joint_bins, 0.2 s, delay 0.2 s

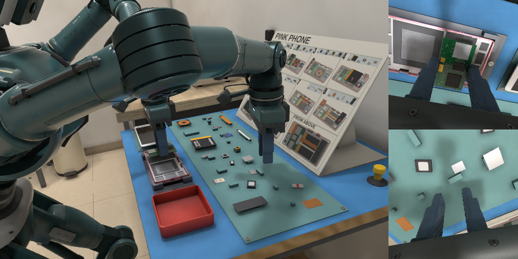R joints 117 37 -123 85 -68 77 -124, 525 -233 54, 1 -1 -100, 28 96 -1, 25. L joints 129 -4 -118 105 -53 57 -93, 326 -68 43, 1 -1 -100, 0 100 -1, 39. Torso joints 264. Base. Camera 222 -735 376, 26 88 -40, 95 -31 -9

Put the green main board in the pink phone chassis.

128 128 128 128 128 128 128 57 127 127 127 129 126 126 129 79 128 128 128 128
